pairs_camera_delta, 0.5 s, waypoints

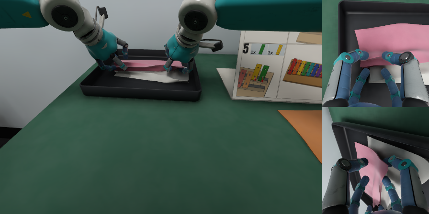R 49 -144 458, -11 17 98, -74 65 -19, 40, tips 0 -27 123, 27 0 123, 0 26 123, -26 0 123. L -139 -152 468, 23 20 95, 73 -68 -4, 37, tips 0 25 123, 26 0 123, 0 -25 124, -25 0 123. Base. Head 4 40. Camera 226, 0 -77 -64

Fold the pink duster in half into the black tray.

R: position x=-2 y=+5 z=-28 rotation rx=-0.1 ry=+0.0 rz=+0.0 grip=+5 thumb thumb_x=+0 thumb_y=-2 thumb_z=+0 index index_x=+2 index_y=+0 index_z=+0 middle middle_x=+0 middle_y=+3 middle_z=+0 ring ring_x=-3 ring_y=+0 ring_z=+0 | L: position x=-2 y=+5 z=-28 rotation rx=-0.1 ry=+0.0 rz=+0.0 grip=+7 thumb thumb_x=+0 thumb_y=+4 thumb_z=+0 index index_x=+4 index_y=+0 index_z=-1 middle middle_x=+0 middle_y=-2 middle_z=+0 ring ring_x=-5 ring_y=+0 ring_z=+0 | head pan=+0.0 tilt=+0.1
